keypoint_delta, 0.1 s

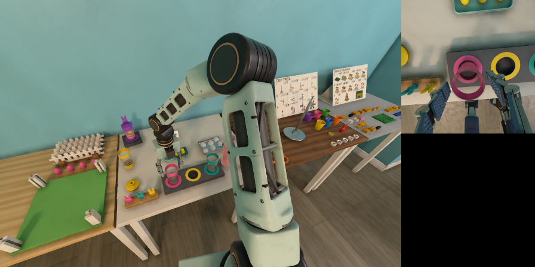R -137 612 443, 0 100 0, 87 0 50, 76. Base. Camera 740, 0 66 75, 100 0 0

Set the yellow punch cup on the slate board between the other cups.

R500494500 B500500500
